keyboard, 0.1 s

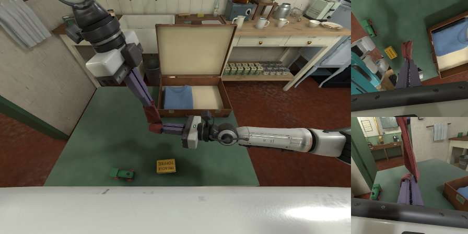R -71 418 240, -94 24 23, 30 27 92, 4. L -88 270 250, 24 97 -2, 23 -4 97, 4. Base. Head 0 55. Camera 560, 0 82 57, 100 0 0

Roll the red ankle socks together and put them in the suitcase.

R> k6 e2 j2 x3 L> d1 f2 x4
